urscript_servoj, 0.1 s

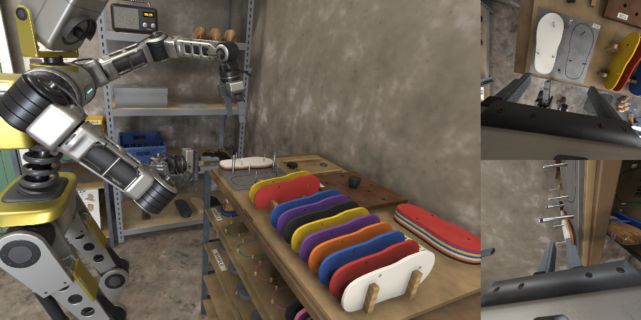R joints 46 4 -93 88 -41 -79 -1, 491 98 56, 98 17 -7, -5 -12 -99, 20. L joints 116 15 -109 72 -72 81 -123, 550 69 241, 21 1 -98, 7 -100 0, 110. Torso joints 429. Base. Camera 250 -863 439, 31 88 -35, 95 -31 7
servoj([0.8041, 0.0622, -1.6285, 1.5396, -0.7202, -1.3717, -0.0190]) # right
rq_move(208) # right
servoj([2.0325, 0.2616, -1.9058, 1.2489, -1.2578, 1.4144, -2.1542]) # left
rq_move(0) # left
set_torso([0.429])
set_base([0.000, 0.000, 0.0000])

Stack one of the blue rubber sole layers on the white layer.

servoj([0.8354, 0.1897, -1.6842, 1.6928, -0.6994, -1.4431, -0.1601]) # right
set_base([0.000, 0.000, 0.0002])
